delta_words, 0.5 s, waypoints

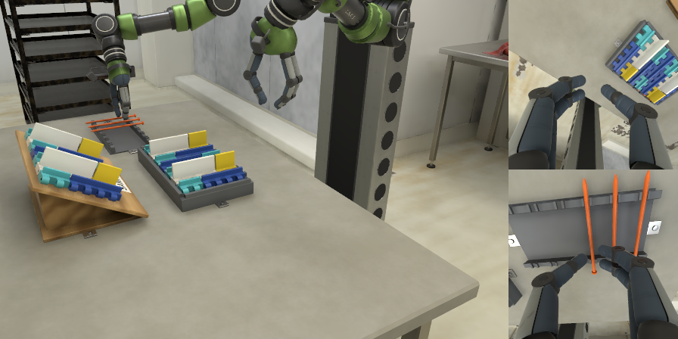R -382 419 1284, 0 100 0, -50 1 87, 16, tips 0 -17 146, 12 15 147, -12 16 146. L 36 251 866, 0 100 0, -88 0 47, 22, tips 0 20 145, 12 -19 147, -12 -19 147. Base. Camera 482, 0 42 91, 100 -1 0

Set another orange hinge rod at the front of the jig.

R right 2 down 33 tipaway 1 open 1t500500500i500500500m500500500 L right 0 tipaway 0 close 1t500500500i500500500m500500500 B500500500
